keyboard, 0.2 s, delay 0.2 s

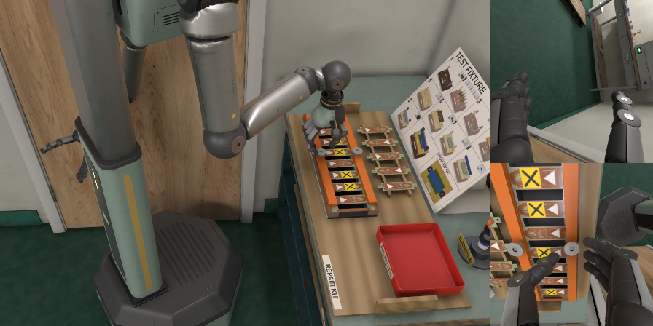R 251 966 1033, 0 100 -1, -99 0 -15, 38, tips 0 -29 145, 23 27 146, 0 27 146, -23 27 146. L -564 1190 1151, -64 47 -61, -63 -77 7, 126, tips 0 76 145, 23 -74 147, 0 -74 147, -23 -74 147. Base. Camera 1845, 2 71 70, 100 -3 0

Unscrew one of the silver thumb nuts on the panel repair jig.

-
